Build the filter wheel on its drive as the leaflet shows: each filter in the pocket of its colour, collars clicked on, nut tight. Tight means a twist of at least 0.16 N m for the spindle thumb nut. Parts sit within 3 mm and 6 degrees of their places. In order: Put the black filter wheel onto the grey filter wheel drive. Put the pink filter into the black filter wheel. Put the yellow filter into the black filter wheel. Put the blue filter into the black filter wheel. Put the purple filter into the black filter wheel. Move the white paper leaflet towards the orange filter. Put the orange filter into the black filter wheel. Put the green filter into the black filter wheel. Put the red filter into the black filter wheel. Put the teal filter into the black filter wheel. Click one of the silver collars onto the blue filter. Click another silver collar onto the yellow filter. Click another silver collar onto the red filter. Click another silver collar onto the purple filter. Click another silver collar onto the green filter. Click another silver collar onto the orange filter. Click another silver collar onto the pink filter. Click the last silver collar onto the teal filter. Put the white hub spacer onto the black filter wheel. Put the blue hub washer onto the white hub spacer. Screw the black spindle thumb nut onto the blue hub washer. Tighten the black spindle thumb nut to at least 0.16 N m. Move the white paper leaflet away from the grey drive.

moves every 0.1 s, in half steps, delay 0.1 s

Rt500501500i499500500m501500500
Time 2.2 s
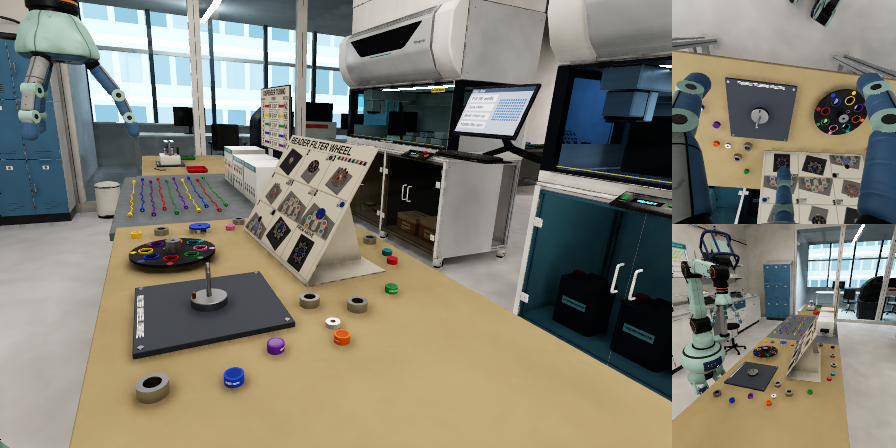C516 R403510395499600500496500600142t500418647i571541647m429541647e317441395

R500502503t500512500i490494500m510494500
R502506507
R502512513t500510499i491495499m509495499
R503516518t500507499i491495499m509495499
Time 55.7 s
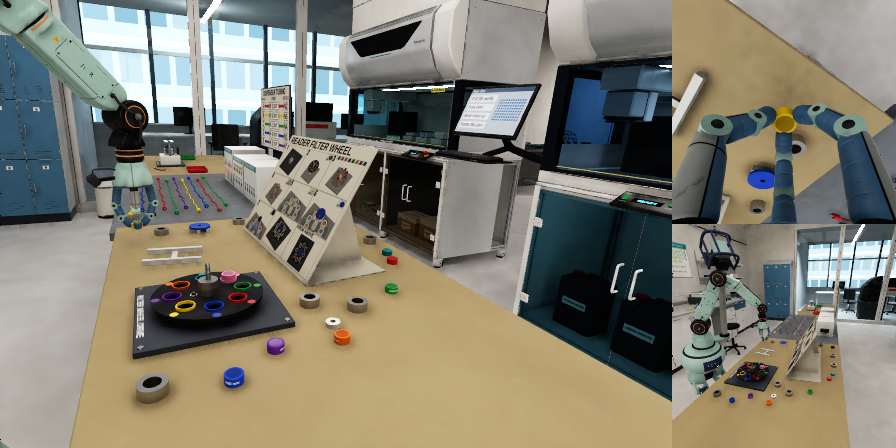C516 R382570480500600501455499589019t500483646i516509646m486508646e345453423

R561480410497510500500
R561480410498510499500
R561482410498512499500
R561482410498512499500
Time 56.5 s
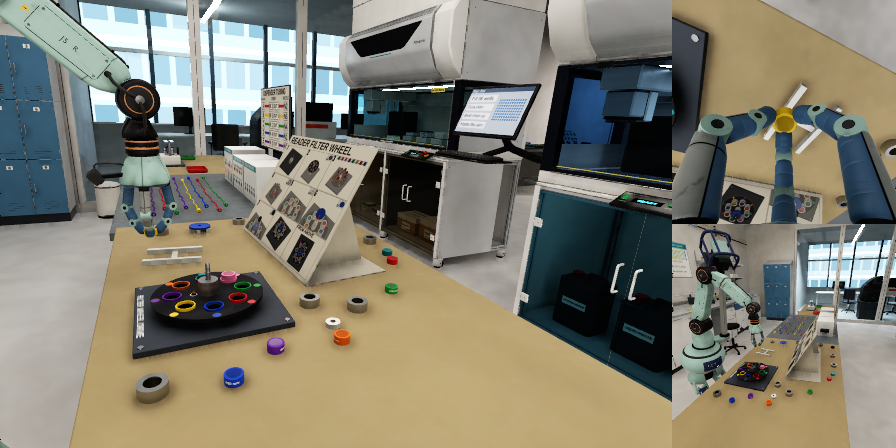C516 R409561440500600501469499595019t500483646i516509646m486508646e345449406

R562486408498512499500
R562488408498512499500
R562492408498510499500
R564496409498510499500
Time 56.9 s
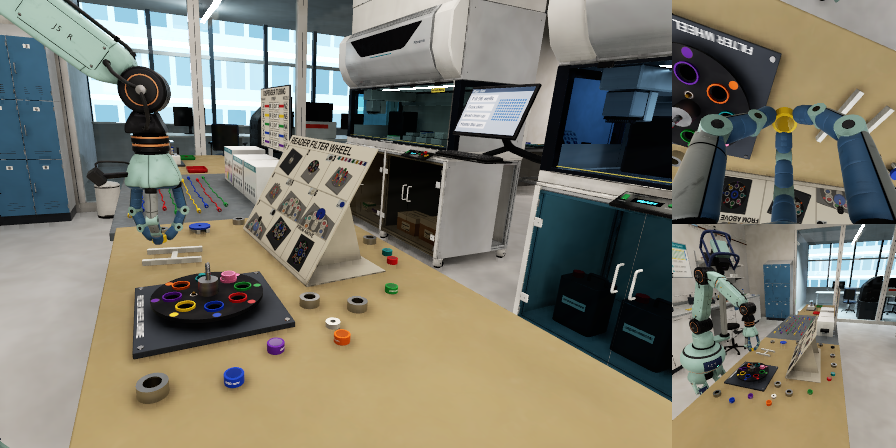C516 R422558419500600501477499597019t500483646i516509646m486508646e350450401

R564500409497510500500
R561510410497510500500
R557520414498508499500
R549536429498506499500
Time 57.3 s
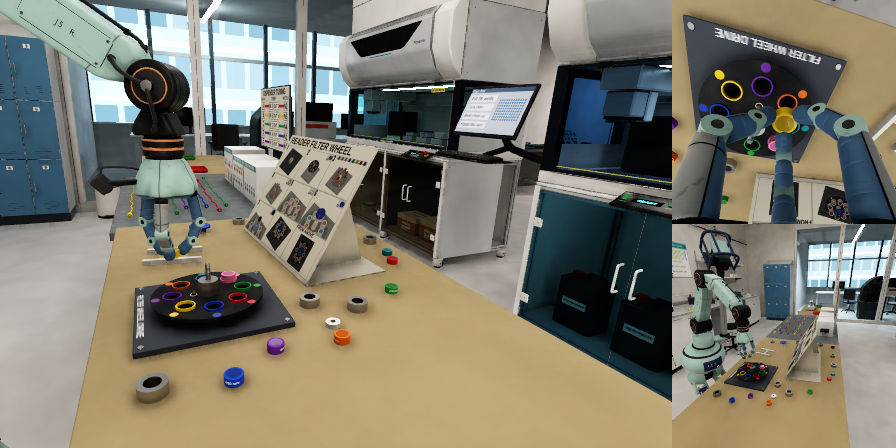C516 R435558399499600500485500599019t500483646i516509646m486508646e359455396

R538548445498504499500
R522548469
R508538488
R501522498
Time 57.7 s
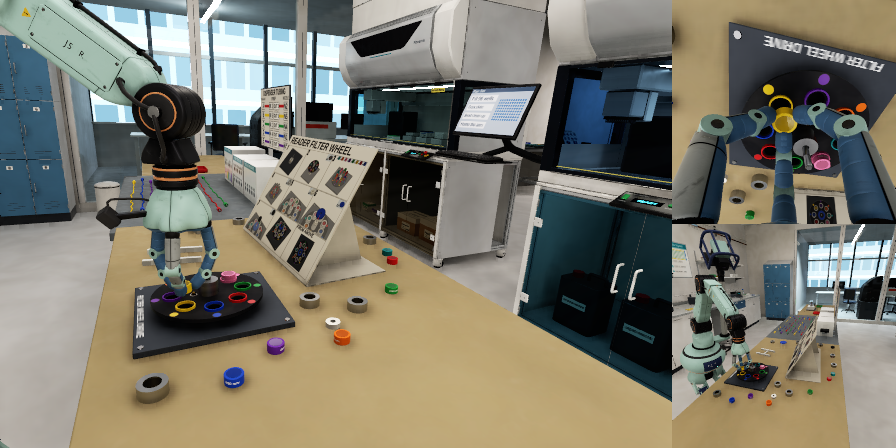C516 R444567387499600500488500599019t500483646i516509646m486508646e368462392

hold
Ri486492492m513493493
hold
hold
